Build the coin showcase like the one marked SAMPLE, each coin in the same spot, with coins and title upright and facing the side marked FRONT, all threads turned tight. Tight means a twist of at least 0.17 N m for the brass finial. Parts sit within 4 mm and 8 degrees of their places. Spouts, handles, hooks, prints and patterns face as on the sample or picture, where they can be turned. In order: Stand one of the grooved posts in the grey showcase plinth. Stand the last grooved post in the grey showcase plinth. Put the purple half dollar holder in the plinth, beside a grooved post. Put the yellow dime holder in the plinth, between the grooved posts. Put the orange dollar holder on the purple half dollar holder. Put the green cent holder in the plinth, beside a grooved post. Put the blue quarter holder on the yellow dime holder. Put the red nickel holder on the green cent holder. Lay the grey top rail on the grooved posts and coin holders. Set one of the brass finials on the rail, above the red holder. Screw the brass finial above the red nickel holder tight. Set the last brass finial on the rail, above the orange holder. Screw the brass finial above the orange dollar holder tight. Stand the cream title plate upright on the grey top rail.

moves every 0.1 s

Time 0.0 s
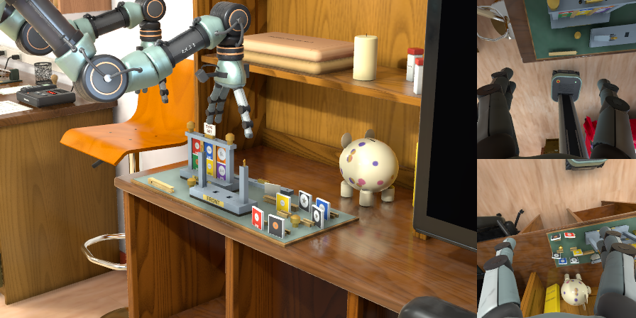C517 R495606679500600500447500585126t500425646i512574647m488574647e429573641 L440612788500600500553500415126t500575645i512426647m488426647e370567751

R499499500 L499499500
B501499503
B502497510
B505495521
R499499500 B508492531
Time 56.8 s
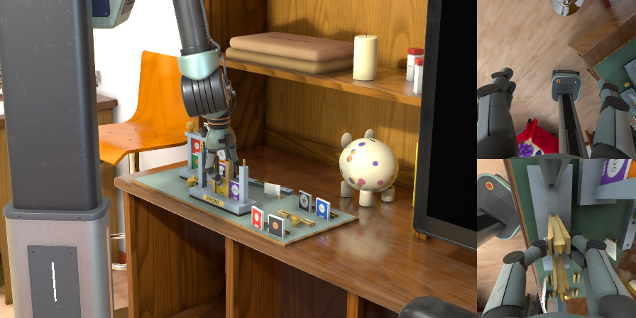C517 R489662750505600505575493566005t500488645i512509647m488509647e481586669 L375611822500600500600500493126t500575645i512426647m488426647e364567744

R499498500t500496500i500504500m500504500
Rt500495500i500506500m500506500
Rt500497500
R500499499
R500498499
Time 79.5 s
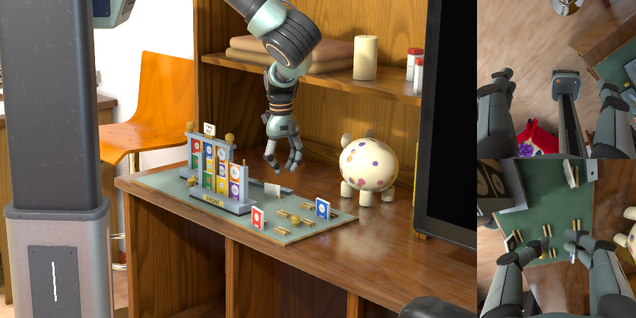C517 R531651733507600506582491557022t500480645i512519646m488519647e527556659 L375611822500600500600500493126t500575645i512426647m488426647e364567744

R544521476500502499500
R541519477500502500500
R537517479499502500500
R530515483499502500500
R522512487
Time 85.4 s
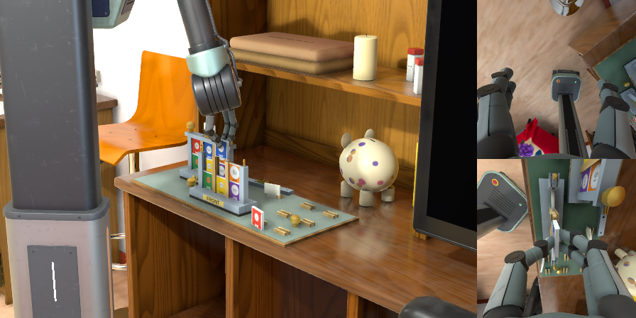C517 R488637750507600506571491570000t500491644i512509646m488508646e487584666 L375611822500600500600500493126t500575645i512426647m488426647e364567744

R500503499
R500502499
R500502499
R499502499
R499501499
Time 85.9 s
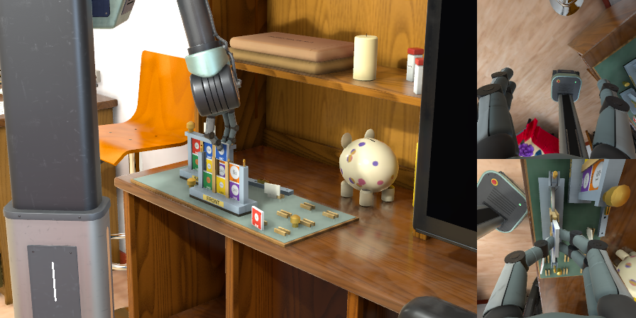C517 R489638749507600506571491570000t500491644i512509646m488508646e487585666 L375611822500600500600500493126t500575645i512426647m488426647e364567744

hold
Rt500526484i500478488
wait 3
R500499499
hold
hold
R500500499
hold
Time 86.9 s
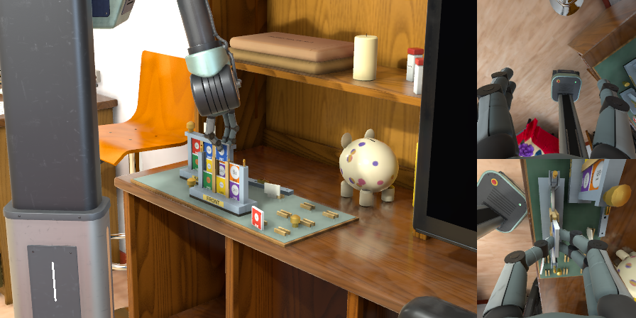C517 R489639749507600506571491570000t500491644i512509646m488507646e487585666 L375611822500600500600500493126t500575645i512426647m488426647e364567744

hold
R499505499
R499513499
R499520499
R499523499t500520489i500483492m500481491
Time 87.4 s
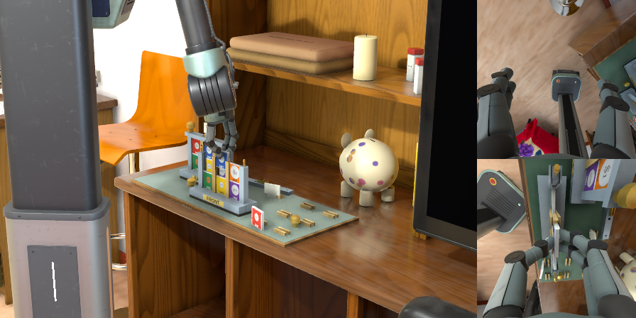C517 R489645749507600506571491570000t500491644i512509646m488508646e485585666 L375611822500600500600500493126t500575645i512426647m488426647e364567744

R499519499t500507497i500494498m500493498
R499513499t500499500i500501500m500501500
Rt500498500i500502500m500502500
Rt500497500i500503500m500503500
Rt500497500i500503500m500503500
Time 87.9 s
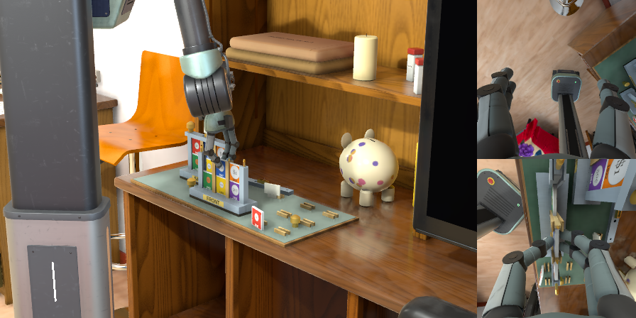C517 R489650749507600506571491570007t500487645i512512646m488510647e483586666 L375611822500600500600500493126t500575645i512426647m488426647e364567744

R500499499i500503500
Rm500504500
Rt500498500
R499498499m500503500
R499493499t500498501i500501501
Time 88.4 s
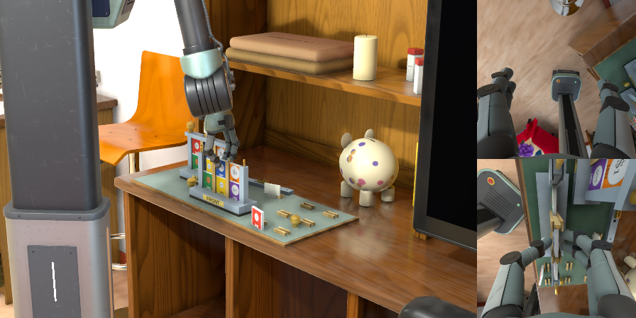C517 R489650749507600506571491570013t500484645i512514646m488515647e483585666 L375611822500600500600500493126t500575645i512426647m488426647e364567744

R500487499
R500478499
R500473497t500496500i500504500m500504500
R500477486501501499500
R501487473501503499500
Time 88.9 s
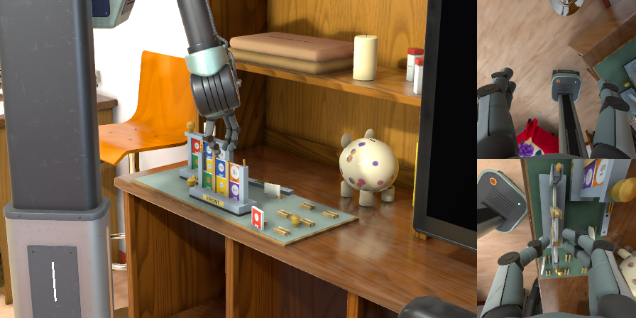C517 R489639746508599507571490569021t500480646i512518647m488518647e487584664 L375611822500600500600500493126t500575645i512426647m488426647e364567744

R503498460501505499500
R506506453501507498500
R510515450500508498500
R515521452499508499500
R521526456499508500500
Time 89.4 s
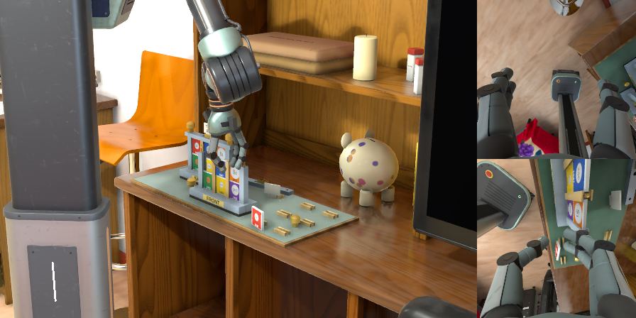C517 R494646723511599506579488560022t500480646i512519647m488519647e497572644 L375611821500600500600500493126t500575645i512426647m488426647e364567744

R526528461499508501500
R529528467499508502500
R530528471499508502500
R526524478500507503500
R521518484501505503500
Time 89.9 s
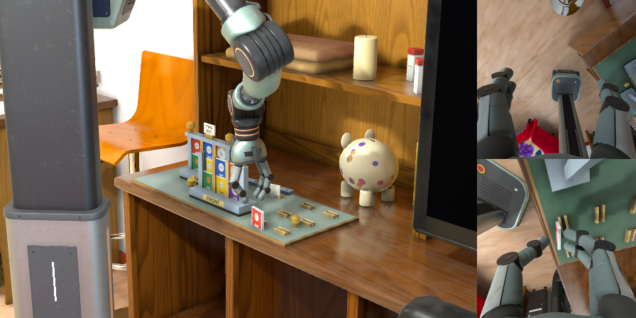C517 R509660708507600503587492548022t500480646i512519647m488519647e511559640 L375611822500600500600500493126t500575645i512426647m488426647e364567744

R513509490501503501500
R504502496500501500500
hold
hold
hold
hold
